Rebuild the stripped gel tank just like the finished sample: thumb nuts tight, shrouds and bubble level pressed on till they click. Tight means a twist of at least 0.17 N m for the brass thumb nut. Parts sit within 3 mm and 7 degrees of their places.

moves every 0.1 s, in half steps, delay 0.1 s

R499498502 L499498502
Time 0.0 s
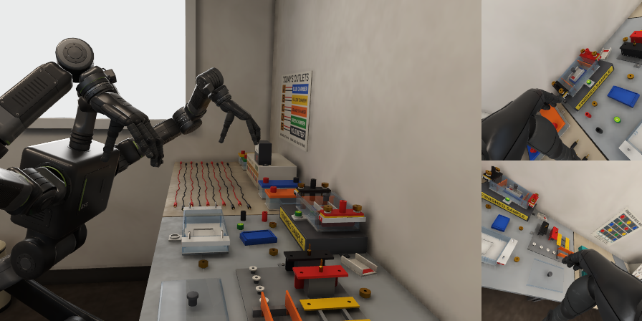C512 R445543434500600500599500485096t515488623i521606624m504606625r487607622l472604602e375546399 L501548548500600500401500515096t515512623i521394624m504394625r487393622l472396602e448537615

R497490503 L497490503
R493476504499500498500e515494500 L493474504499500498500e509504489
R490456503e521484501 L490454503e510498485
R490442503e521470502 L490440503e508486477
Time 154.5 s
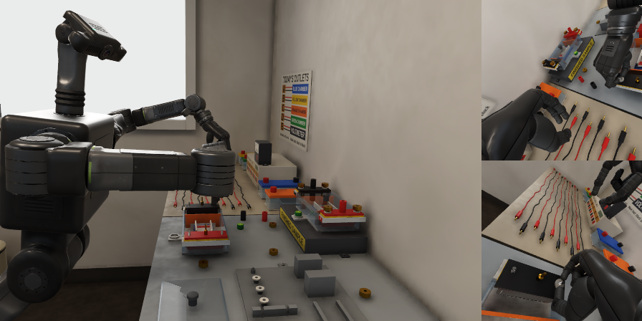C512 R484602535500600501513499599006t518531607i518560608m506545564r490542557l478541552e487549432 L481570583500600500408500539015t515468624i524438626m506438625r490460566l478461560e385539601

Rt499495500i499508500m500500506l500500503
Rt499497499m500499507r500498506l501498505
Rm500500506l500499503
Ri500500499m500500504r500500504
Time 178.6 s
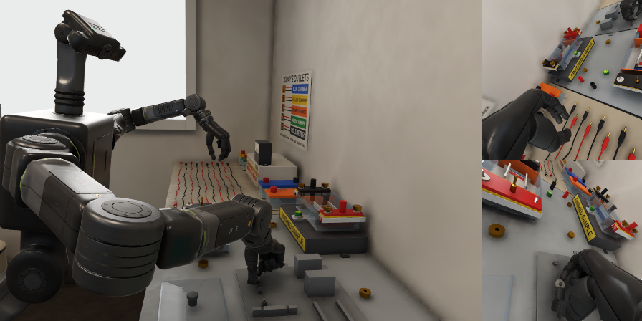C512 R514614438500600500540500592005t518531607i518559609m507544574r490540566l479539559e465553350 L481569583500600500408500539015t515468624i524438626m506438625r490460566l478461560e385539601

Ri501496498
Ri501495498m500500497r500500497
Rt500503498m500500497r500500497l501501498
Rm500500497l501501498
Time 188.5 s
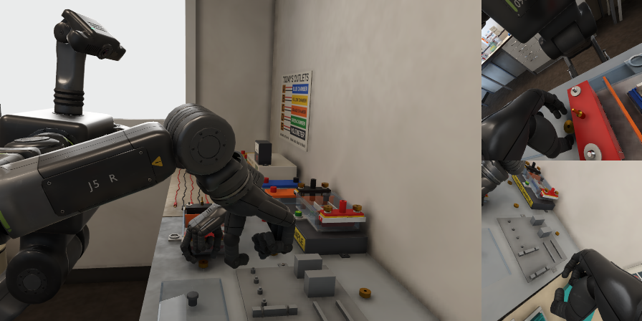C512 R507569369500600500580500560010t518529606i518565608m506544574r490540566l479539560e420542328 L480609458500600500593500536038t515480624i524427625m506427625r490460566l478461560e473565533

L499524504t500489500i500511500m500510500
L497526505t500488500i500512500m500511500
Lt500499500i500501500m500500501
L499502502t501495499i499503499m500502499r500499499l501500499
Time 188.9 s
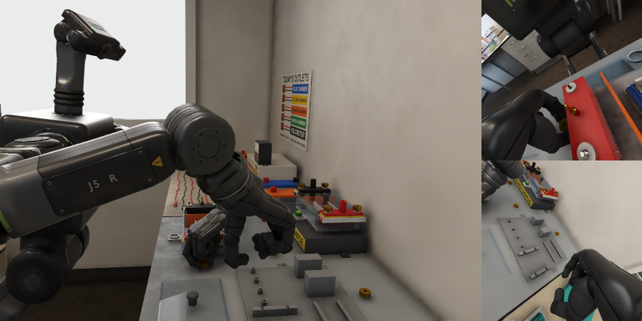C512 R507569369500600500580500560010t518529606i518565608m506544574r490540566l479539560e420542328 L480613459500600500593500536019t514471624i524437626m506436625r490460566l478461560e472567533

R497498503 L499500502t502488496i499505498m500504498r500500497l501500497
Lt502482495i499510497m499509497
Lt501485495r500500497
Lt501486496r500500497l501500497
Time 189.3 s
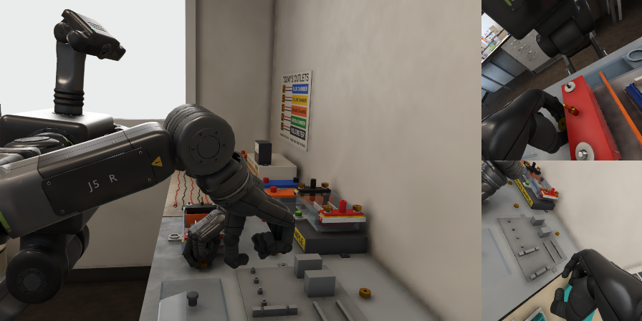C512 R507569370500600500580500560010t518529606i518565608m506544574r490540566l479539560e420542328 L480613459500600500593500536017t515468623i524437625m506436625r490460563l479461557e472567533

hold
Lr500500497
L498490501r500500497l500500498
L498474501
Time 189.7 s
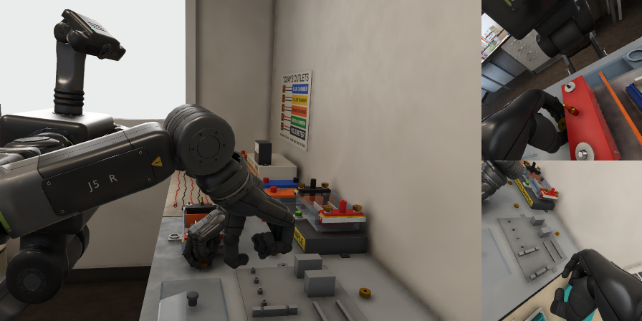C512 R507569370500600500580500560010t518529606i518565608m506544574r490540566l479539560e420542328 L480613459500600500593500536016t515468624i524438625m505436625r490460560l480461555e472567533

L497448503
L493424506500498500500r500499498l500499498e510460506
L487408514500492500500e508454521
L478402525500482500500e502454539
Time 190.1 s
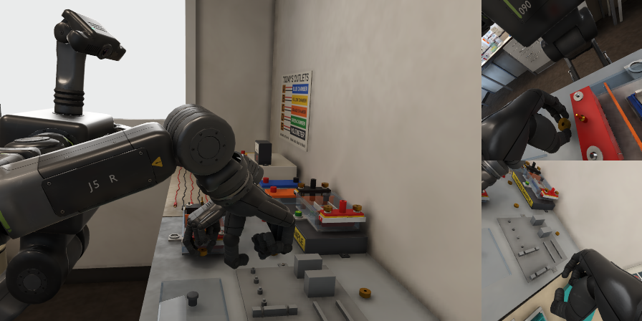C512 R507569370500600500580500560010t518529606i518565608m506544574r490540566l479539560e420542328 L480603459500600500593500537016t515468624i524438625m505436625r490460558l479460552e473563534

L467414538500476500500
R499496502 L459438546500470500500r499499499l500499499
L459470546501470502500
L465496539501472502500
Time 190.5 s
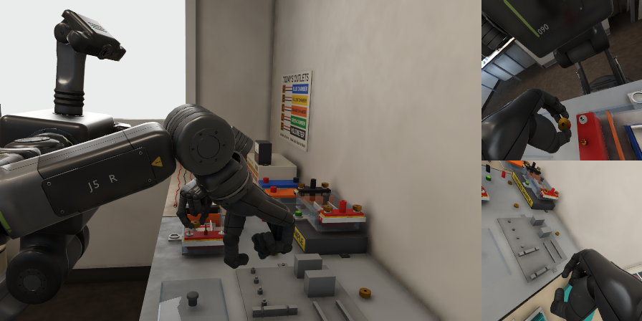C512 R507569370500600500580500560010t518529606i518565608m506544574r490540566l479539560e420542328 L474589466501600500585499552016t515468624i524438625m505436625r490459557l479459551e472557544

L476514527499482502500t500486496m501507497r500498500l500499500
L487524514
L495524505500498500500
L498514501
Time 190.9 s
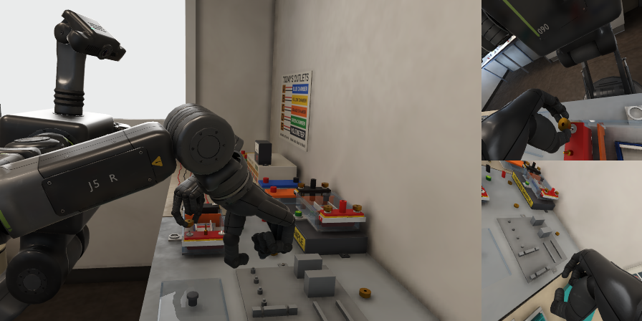C512 R507569370500600500580500560010t518529606i518565608m506544574r490540566l479539560e420542328 L470592471500600500579500561016t514468624i524438625m506436625r490457556l478458551e468559554

hold
hold
hold
L497502503495500497500
L497506505493500496500
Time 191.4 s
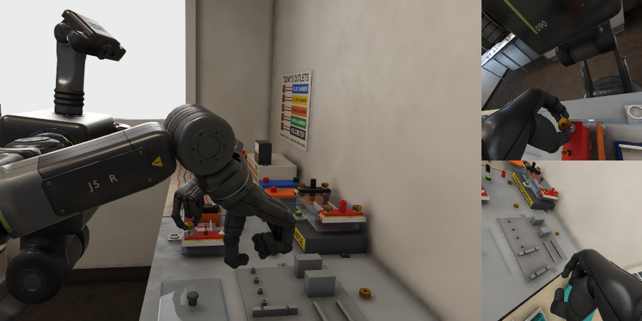C512 R507569370500600500580500560010t518529606i518565608m506544574r490540566l479539560e420542328 L470593471500600500579500561016t514469624i524438625m507436625r490457556l478458551e468560554

L499510504
L499512502
L498512501
L498510501
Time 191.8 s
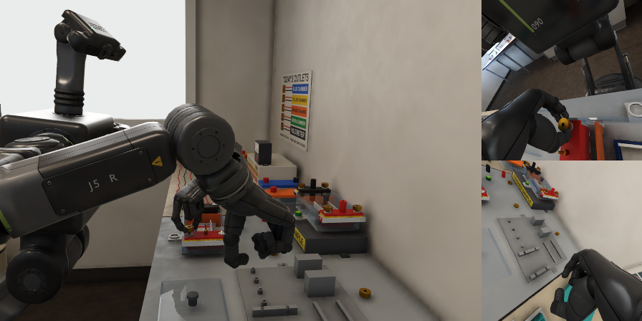C512 R507569370500600500580500560010t518529606i518565608m506544574r490540566l479539560e420542328 L470595471502600497579501561016t514469624i524438625m507436625r490457556l478458551e466562555

hold
Lt502485495r500500499
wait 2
Lt501493498i499503499m500503499
Lt500500501i500501500m500501500r500500501
Lt500501500i500499500m500499500
Lt500501500i500498500m500498500
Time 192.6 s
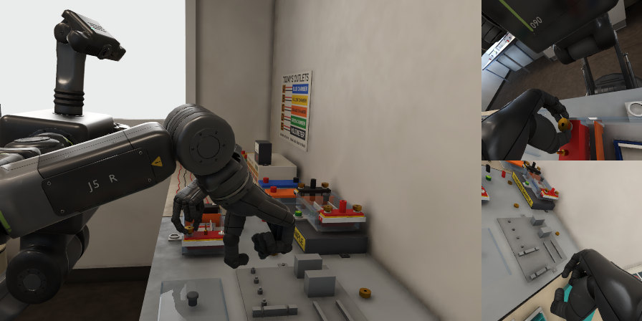C512 R507569370500600500580500560010t518529606i518565608m506544574r490540566l479539560e420542328 L470596471502600497579501561018t514470624i524438625m507436625r490457556l478458551e466562555

Lt500501499i500497500m500497500
Lt500502500i500497500m500497500
Lt501509500i500491500m500492500r500502502l501502502
Lt501508500m500494500r500503504l500501503
